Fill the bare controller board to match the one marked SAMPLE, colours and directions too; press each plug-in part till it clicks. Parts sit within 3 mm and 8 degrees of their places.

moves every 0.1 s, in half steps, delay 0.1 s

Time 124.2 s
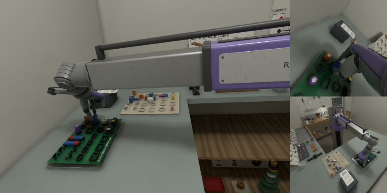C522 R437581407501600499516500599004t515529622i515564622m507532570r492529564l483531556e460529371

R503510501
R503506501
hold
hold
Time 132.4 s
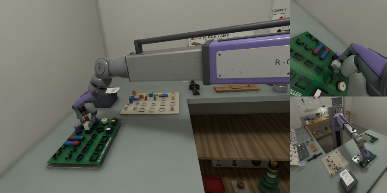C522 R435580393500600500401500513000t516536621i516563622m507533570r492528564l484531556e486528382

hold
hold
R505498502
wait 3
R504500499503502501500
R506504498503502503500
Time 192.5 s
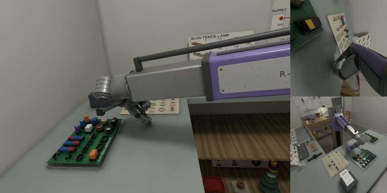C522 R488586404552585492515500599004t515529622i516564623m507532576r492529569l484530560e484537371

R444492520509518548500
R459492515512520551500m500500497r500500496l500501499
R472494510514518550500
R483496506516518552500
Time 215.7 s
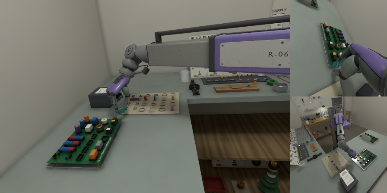C522 R463577408500600501431501428004t515530622i515565623m507532571r492528565l483531557e500526414

R468498393497428499500
R467498389497432499500
R467498391497440499500
R471504408498452501500
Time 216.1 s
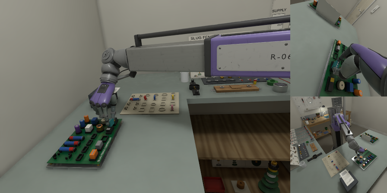C522 R456577385500600501473501404004t515530622i515565623m507532571r492528565l483531557e482526399

R482514443498472501500
R493520475500488500500
R500512494
R502504499498500501500
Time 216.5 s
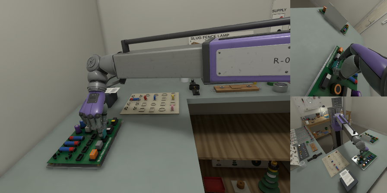C522 R453581377500600501487501401004t515530622i515565623m507532571r492528565l483531557e476529393

hold
hold
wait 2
R504498501
R505498502
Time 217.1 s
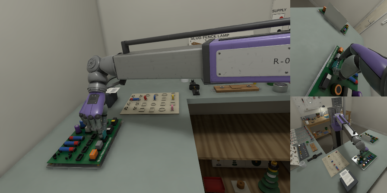C522 R453581377500600500486500401004t515530622i515565623m507532571r492528565l483531557e476529393

hold
hold
hold
R502498499498500501500
R502500499494500502500
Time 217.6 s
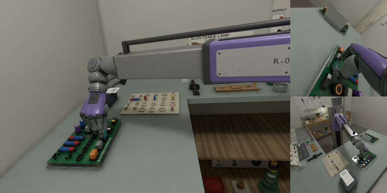C522 R454581377500600500486500401004t515530622i515565623m507532571r492528565l483531557e476529394

R502508499
R502514499
hold
hold
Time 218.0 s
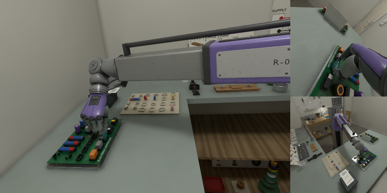C522 R454583377499600498486497401004t515530622i515565623m507532571r492528565l483531557e476531395

hold
R500510500t503523491i504476493r499501499l501500501
R501514502t504527488i505471490
R501518502t504528488m500500499r500501498
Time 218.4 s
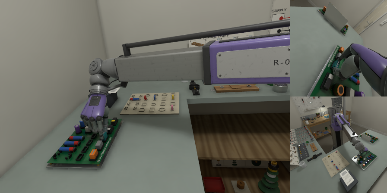C522 R454583377499600498486497401003t515531621i516566623m507532571r492528565l483531557e476532395

R501520502i505470490
R501516502
R500514500
hold
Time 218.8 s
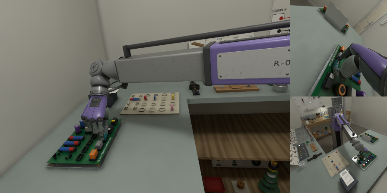C522 R454584377499600497486497401002t515531621i515566623m507532570r492529564l483531557e476533395

hold
R500504500t502520492i504477493
R501496497t501507498i501492499r500500499l500500501
R501494497t500499500i500501500r500500501l500500501
Rr499500500l501500500
Ri500501500r500500499l501500500
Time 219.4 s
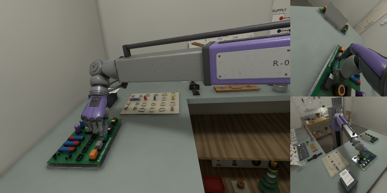C522 R454584377499600498486497401006t515528622i515567623m507532570r492529565l483531557e477532394

R503494501t500501499i500501500r500500499
R506480504t500499499i499503500
R513466508500506500500t500497499i499504500
R532454523500522500500t500497500i500504500
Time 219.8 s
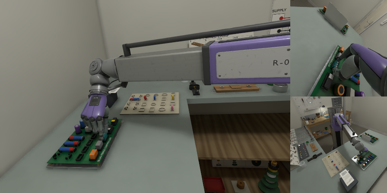C522 R454581378499600498486498401007t515528621i515569623m507532570r493529565l483531557e478529395

R547454536500534500500i500501500m500500505r500500503l499501504
R544464535500530500500t500499501m500502511r499500503l499500505
R532480525500520500500m500502508r499501509l499500510
R517492513m500501504l500500506
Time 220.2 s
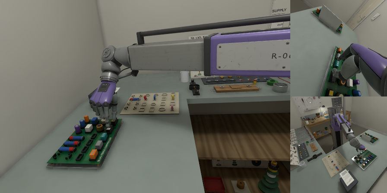C522 R462573384498600498466498406011t515525621i515571623m507533578r492529568l482531560e491523399

Rm500501503r500501504l501500506
Rr500501503l500500504
Rm500501503r500501503l500501504
Rm499502505l500501502
Rt500496501i501505500m499504507
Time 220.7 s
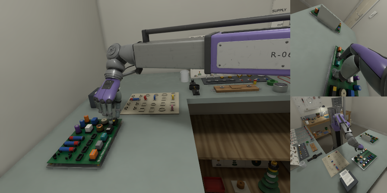C522 R464573385499600498464498407012t515525622i515570623m507534582r492531577l482531569e492522400

Rt500486502i500516499m498514523
Rt500474502i506526498m498533534l500500501
Rt501474500i506526496m498552531r500500501
Rt500478498i506518496m501548517l500501502
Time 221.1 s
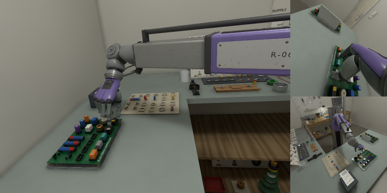C522 R464573385499600498464498407053t515506624i518591622m504557613r492531577l482532569e492522400

Rt500488498i504508498m502534504
Rm502520500
hold
hold
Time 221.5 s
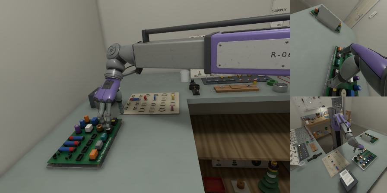C522 R464573385499600498464498407093t515490622i523603619m506603623r492531579l482532570e492522400

R505496502501504502500
R511496507501506502500
R520496514501508502500
R528498520500512500500t500502500i500499501m500498500
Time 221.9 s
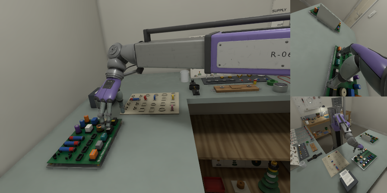C522 R465572386498600498461498408093t515490622i523603619m506605623r492531579l482532570e495522400

R534500524500518500500t500506500i500496502m500495500
R541502530502522499500t500508500i500492502m500492500
R547502536502526499500t500510500i500491503m500490500
R551502537500532500500t500510500i500490502m500489500
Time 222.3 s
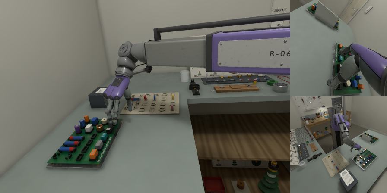C522 R472573392498600499449498414086t515497622i523597621m506599623r492531579l482532570e507522403

R552504539499534498500t500511500i500493502m500489500
R550504537499536498500t500511500i500492501m500489500
R547504536502536499500t500509500i500491501m500489500
R549504536502536499500t500507500i500490500m500489500
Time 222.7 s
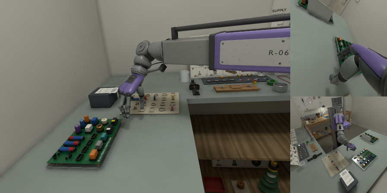C522 R483574400498600499428498431061t515510622i523587623m506585623r492531579l482532570e522523406

R549504536500536500500t500505500i500490500m500489500
R546504533500536500500t500505500i500493500m500489500
R544502533501536497500t500506500i500493500m500489500
R544502535501536497500t500507500i500491500m500494500
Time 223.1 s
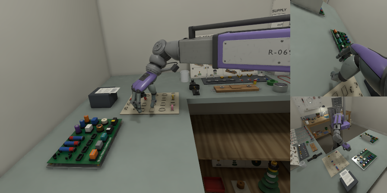C522 R493575408498600499412498453041t515517622i523575623m506571623r492531579l482532570e535524406

R546504534502536499500t500507500i500491500m500494500
R548506534502536499500t500508500i500492500
R547504536502534499500t500509499i500494499
R548504538500534500500t500505500
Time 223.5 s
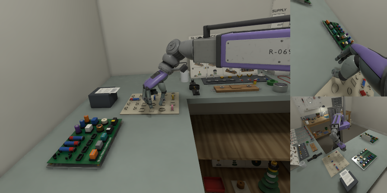C522 R503576415499600500402499478023t515526622i523565623m506563623r492531579l482532570e547525406

R550506537500534500500t500505500
R549506536501532497500t500503499i500499500m500498499r500500499
R543506531501526497500t501509497i500495500m500494498r500499497l501499498
R538506529502522499500t500501500i500501501m500500499r500500499l501500500
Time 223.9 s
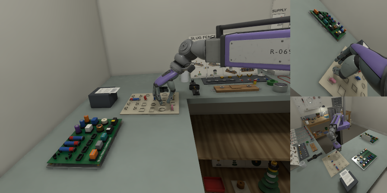C522 R513578424500600500400500503014t515532622i523562623m506562623r492531578l482532570e557526406

R532506523500516500500t500504499i500501500m500499499r500500499l501500500
R526506518500512500500t499497502i500503501m500503501r500501501l500501502
R515504512t499498501
R509504507501504497500l500500501
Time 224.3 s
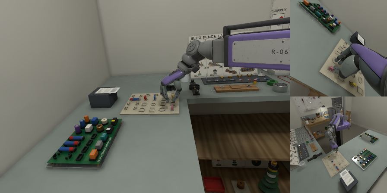C522 R519579428499600500401499514012t515534622i523562623m506561622r492531578l482532570e561527407

R506502504
hold
hold
hold
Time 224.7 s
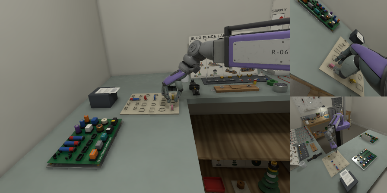C522 R520580429501600500401500515015t515533622i523563623m506562623r492531579l482532571e561527407

hold
hold
R499500498
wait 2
R500498500
hold
R499500498
R499510498
R499522498499500503500
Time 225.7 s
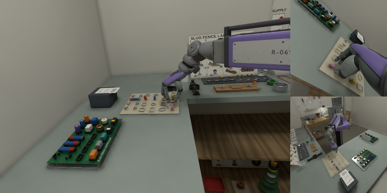C522 R520581429501600500401500515015t515533622i523563623m506562623r492531579l482532571e561528407

R499526498
R499524498t500502500i500497500m500498500
R500516500t500506500i500494499m500495500
R502510499
